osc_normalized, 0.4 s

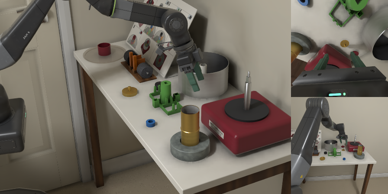R 783 -149 909, 32 -16 -94, 44 90 0, 72. Base. Camera 387 -1557 1683, 13 86 -49, 98 -17 -5

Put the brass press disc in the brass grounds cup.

[0.173, 0.095, -0.273, 0.004, -0.002, 0.012, -0.30, 0.000, 0.000, 0.000]
